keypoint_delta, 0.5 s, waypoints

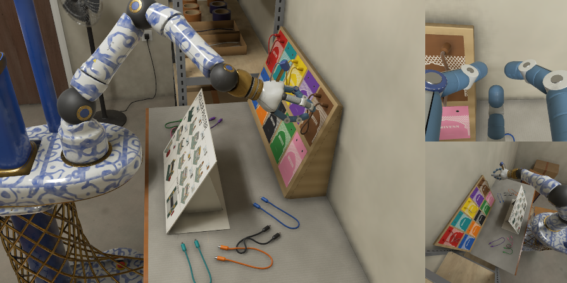R 258 603 1019, 92 39 0, -15 36 -92, 23, tips 0 -19 147, 17 9 146, -17 10 147. Base. Camera 963, 0 57 82, 100 1 0

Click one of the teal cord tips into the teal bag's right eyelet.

R500500502499501496500498504t500500500i501501500m500500500 B501485500
